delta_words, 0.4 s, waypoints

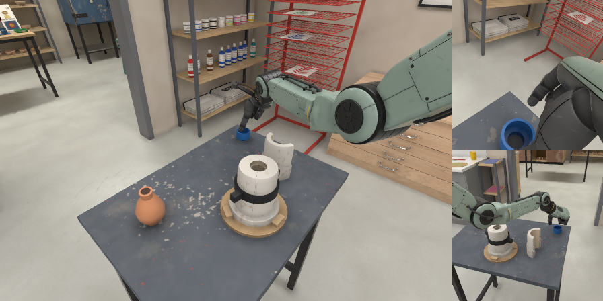R 77 464 836, -33 94 10, 30 0 95, 49, tips 19 9 149, 19 103 150, 8 53 89, -14 48 79. Base. Camera 1364, 0 59 81, 100 -1 0

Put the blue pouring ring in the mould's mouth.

R down 30 tipaway 0 open 1t500499500i500500500m500500499r500500500 B500500500
